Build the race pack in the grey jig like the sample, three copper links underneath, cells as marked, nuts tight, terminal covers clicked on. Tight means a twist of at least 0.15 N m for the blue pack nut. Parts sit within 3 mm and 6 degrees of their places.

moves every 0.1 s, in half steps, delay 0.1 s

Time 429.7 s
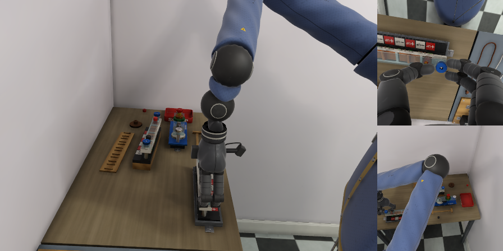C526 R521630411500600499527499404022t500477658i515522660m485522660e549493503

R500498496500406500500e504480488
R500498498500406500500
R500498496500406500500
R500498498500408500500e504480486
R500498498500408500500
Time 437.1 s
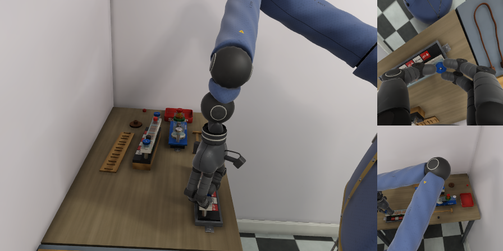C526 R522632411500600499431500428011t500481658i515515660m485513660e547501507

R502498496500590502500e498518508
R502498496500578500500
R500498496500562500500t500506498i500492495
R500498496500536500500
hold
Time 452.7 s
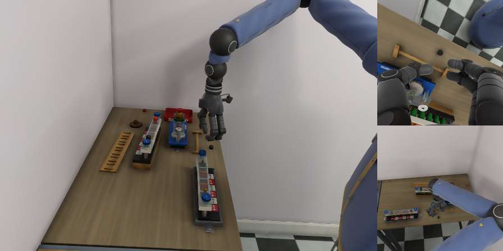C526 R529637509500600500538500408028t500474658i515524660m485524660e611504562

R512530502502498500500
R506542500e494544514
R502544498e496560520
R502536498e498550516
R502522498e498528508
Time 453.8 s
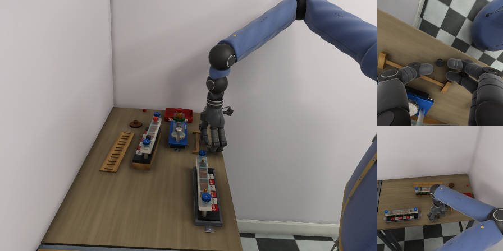C526 R531649510500600501539500408028t500474658i515524660m485524660e610516565

Rt500506500i500495500m500495500
hold
Ri500495500m500495500
Rt500503500i500495500m500495500
Rt500502500i500495500m500495500
Rt500503500i500495500m500495500
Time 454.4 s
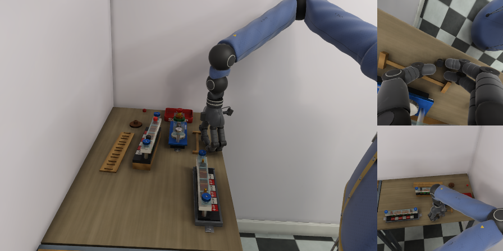C526 R531649510500600501539500408015t500480659i515518660m485518660e610516565

Rt500503500i500495500m500495500
Rt500504500i500495500m500495500
Rt500504500i500495500m500495500
Rt500499500i500500499m500495500
Rt500502498i500497498m500499499
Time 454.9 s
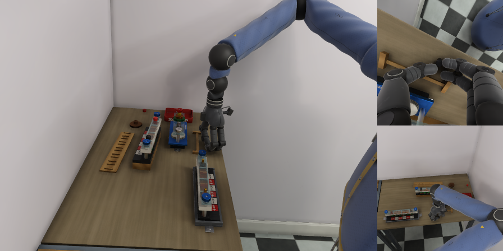C526 R531649510500600501539501408006t500483660i515514661m485510660e610516565

Rt500505497i500495497m500498498
Rt500508495i500493496m500496496
Rt500509495i500492496
Rt500509495i500491496m500496498
hold
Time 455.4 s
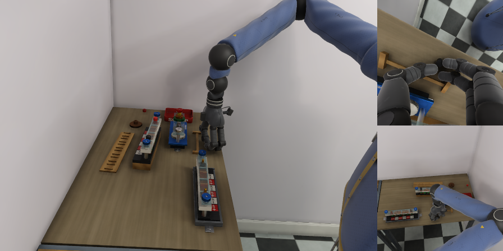C526 R531649510500600501539501408004t500484658i515515661m485506657e610516565

Ri500489495
hold
hold
R500490498
R500480496
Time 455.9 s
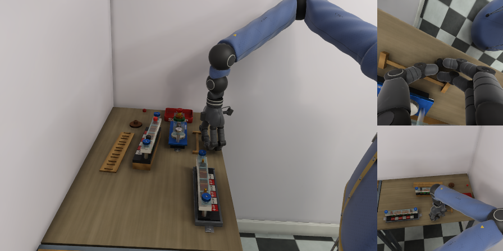C526 R531649510500600501539500408002t500485659i515515661m485504656e610516565

R498466484
R495454466t500508496i500487493m500499500
R487444440500498500500
R481440418500494500500e457460467
R478438404500488498500e445454459
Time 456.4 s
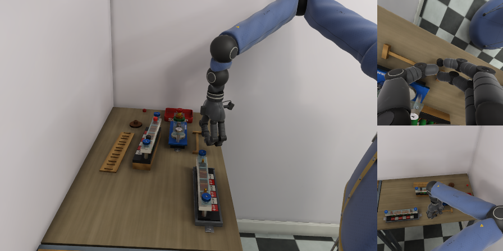C526 R529638500500600500540501409001t500485659i515515662m485503656e605508560

R478440398498482498500e441458453
R476440398498476498500e443460453
R478442398498474498500e443464451
R478448400496474498500e445466449
R480458404496476498500e449472451
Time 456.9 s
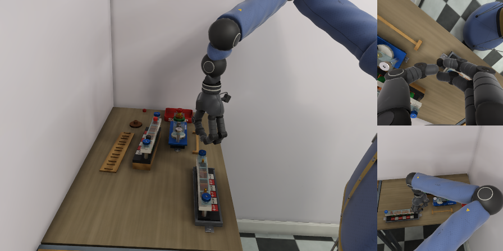C526 R523622473501600500558499418001t500485659i515515662m485503656e588495546

R481474418498482500500e453486457
R485494432498486500500e457498465
R491518452498488500500
R494538470498492500500
R498540486498496500500
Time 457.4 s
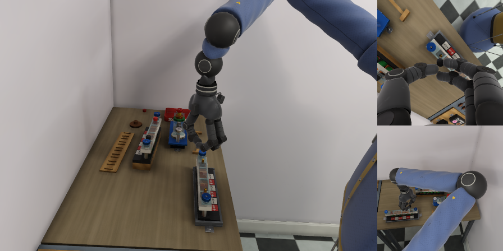C526 R519621454502600499570498428001t500485659i515515662m485503656e575495536

R500528496
R502514498
hold
Rt500507497i500486492
hold
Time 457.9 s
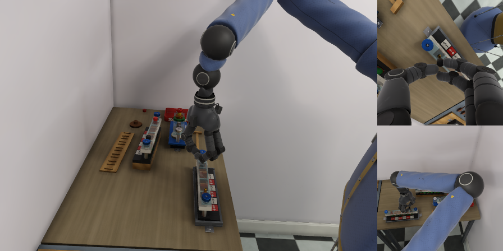C526 R518627453502600498571497429001t500485659i515515662m485503656e574498536

R500498498
hold
hold
R506500504
R510502512
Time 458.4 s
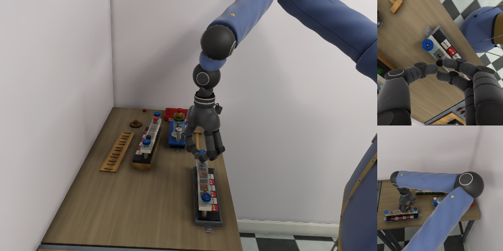C526 R518627454502600498571497429002t500484660i515514661m485503656e574499537

hold
R504502500
R502504496502498500500
R500506498
R500506498
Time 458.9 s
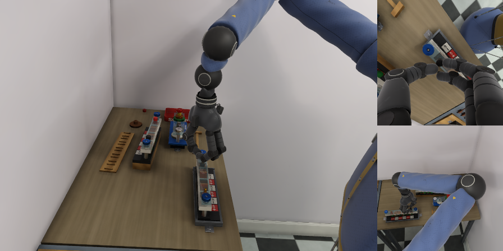C526 R519628455502600499571498430002t500484660i515514661m485503656e575499538

R502506498
R502504498
hold
R500498496
hold
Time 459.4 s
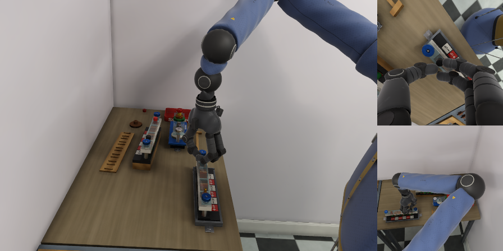C526 R520630456502600499571498430002t500484660i515514661m485503656e574500538

hold
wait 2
R500500498
hold
R502500498
hold
